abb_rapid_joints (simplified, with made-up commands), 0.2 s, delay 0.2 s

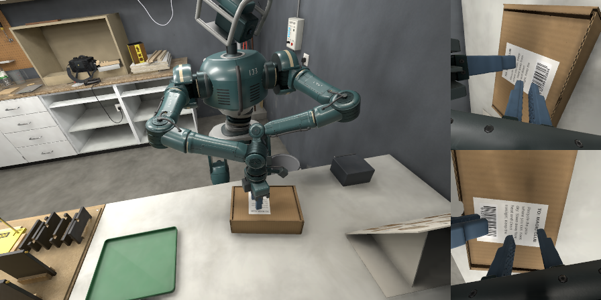R joints 87 14 -100 85 -93 79 -25, 470 -16 114, 0 0 -100, 99 11 0, 34. L joints 85 20 -114 125 -152 82 17, 407 16 115, 66 -13 -74, -72 16 -67, 10. Torso joints 478. Base. Camera 926 -128 711, -79 4 -61, 13 99 -10
T_ROB_R: MoveAbsJ [86.6,14.5,-100.2,85.1,-92.8,78.9,-25.3], v10, fine, tool0;
T_ROB_R: g_MoveTo 34.3;
T_ROB_L: MoveAbsJ [84.9,19.7,-114.2,125.0,-151.7,82.3,17.1], v10, fine, tool0;
T_ROB_L: g_MoveTo 10.1;
Set_torso [478.5];
Set_base [0.0,0.0,0.0];

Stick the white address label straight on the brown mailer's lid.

T_ROB_R: MoveAbsJ [91.9,27.7,-100.3,100.7,-90.4,80.9,-23.5], v400, fine, tool0;
T_ROB_R: g_MoveTo 44.8;
T_ROB_L: MoveAbsJ [91.8,35.4,-114.5,133.1,-149.3,76.1,10.4], v400, fine, tool0;
T_ROB_L: g_MoveTo 37.1;
Set_base [-0.1,0.0,0.0];
